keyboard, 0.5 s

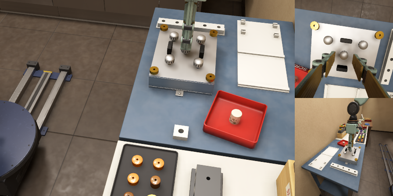R 132 664 860, 0 100 0, 17 0 99, 56. Camera 782, 1 74 67, 100 -1 0

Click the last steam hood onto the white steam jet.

> r87 z34
